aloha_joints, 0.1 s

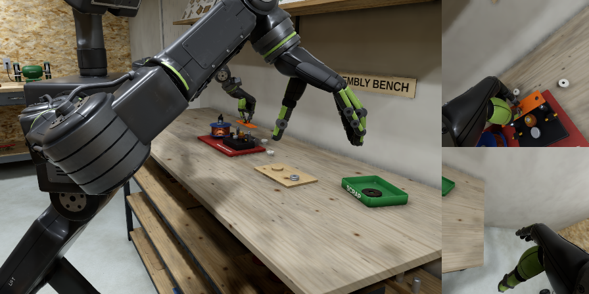R joints 100 52 -63 103 -105 98 -134, 500 -247 294, 0 0 -100, 100 0 0, 96, tips 15 -12 123, 21 106 124, 4 106 125, -13 107 122, -28 104 102. L joints 66 110 -68 93 84 -53 23, 335 667 125, 0 0 -100, -83 -55 0, 0, tips 15 -39 124, 16 -54 125, 7 -45 63, -10 -43 56, -22 -42 51. Torso joints 387. Base. Camera 428 -825 435, -13 95 -27, 99 13 -1
[1.144, 1.914, -1.194, 1.626, 1.462, -0.926, 0.410, 0.00, 0.015, -0.039, 0.124, 0.016, -0.054, 0.125, 0.007, -0.045, 0.063, -0.010, -0.043, 0.056, -0.022, -0.042, 0.051, 1.746, 0.911, -1.108, 1.795, -1.828, 1.709, -2.340, 1.00, 0.015, -0.012, 0.123, 0.021, 0.106, 0.124, 0.004, 0.106, 0.125, -0.013, 0.107, 0.122, -0.028, 0.104, 0.102, 0.387, 0.000, 0.000, 0.000]

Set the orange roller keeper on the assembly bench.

[1.122, 1.746, -1.096, 1.490, 1.392, -1.005, 0.418, 0.01, 0.020, -0.058, 0.116, 0.020, -0.035, 0.117, 0.007, -0.045, 0.063, -0.010, -0.043, 0.056, -0.021, -0.042, 0.051, 1.747, 0.909, -1.109, 1.795, -1.829, 1.710, -2.339, 1.00, 0.015, -0.012, 0.123, 0.021, 0.106, 0.124, 0.004, 0.106, 0.125, -0.013, 0.107, 0.122, -0.028, 0.104, 0.102, 0.387, 0.000, 0.000, 0.000]
